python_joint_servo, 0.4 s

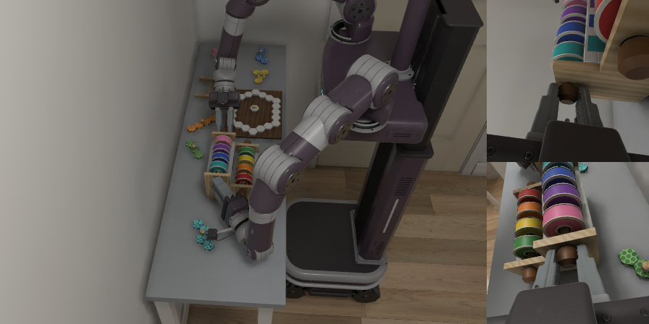R joints -9 58 27 81 -94 -54 24, 439 54 102, -5 81 -58, 99 -1 -10, 24. L joints 46 100 -5 81 -101 -96 -94, 441 273 99, 57 -82 9, 16 0 -99, 24. Torso joints 801. Base. Camera 310 1069 1106, 5 -66 -75, -100 -7 0
right.servo_j([-0.155, 1.010, 0.473, 1.421, -1.647, -0.947, 0.415])
right.gripper.move(0.024)
left.servo_j([0.810, 1.747, -0.084, 1.407, -1.764, -1.678, -1.632])
left.gripper.move(0.024)
torso.move(0.801)
base.move(0.000, 0.000, 0.000)

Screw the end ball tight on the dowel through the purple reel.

right.servo_j([-0.139, 1.210, 0.291, 1.267, -1.938, -1.131, 0.983])
right.gripper.move(0.019)
left.servo_j([0.809, 1.750, -0.085, 1.403, -1.765, -1.683, -1.632])
left.gripper.move(0.019)
